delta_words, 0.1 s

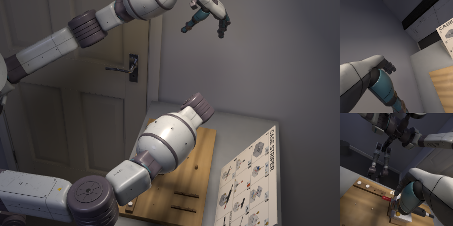R 19 1000 1008, -1 100 0, -94 -1 34, 9, tips 22 37 153, 24 78 155, 9 54 93. L 166 680 1332, -21 93 30, -97 -16 -21, 119, tips 21 14 152, 30 -130 154, 6 -130 154. Base. Camera 1157, 4 63 78, 100 -6 0

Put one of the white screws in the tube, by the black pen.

R up 2 open 1t500500500i500500500m500500499 L right 0t500500500 B500500500
